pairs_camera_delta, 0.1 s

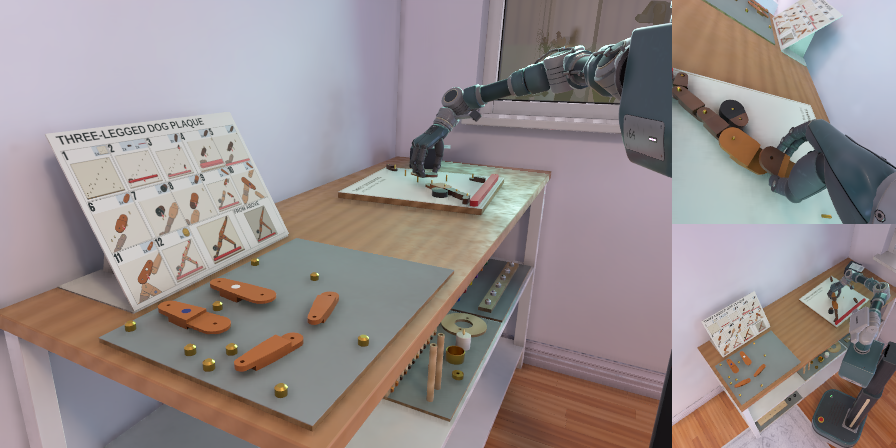R 272 -155 1487, -2 95 30, -87 14 -47, 33, tips 16 23 124, 24 70 125, 6 71 125, -10 43 56, -22 41 51. Base. Camera 368, 0 -95 -31

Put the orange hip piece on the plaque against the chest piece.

position x=+1 y=+0 z=+0 rotation rx=-0.1 ry=-0.8 rz=-0.1 grip=-15 thumb thumb_x=+1 thumb_y=+23 thumb_z=-6 index index_x=-1 index_y=-11 index_z=-3 middle middle_x=-1 middle_y=-12 middle_z=-4 ring ring_x=+0 ring_y=+0 ring_z=+0 little little_x=+0 little_y=+0 little_z=+0 | base forward=+0 left=+0 turn_left=+0.0
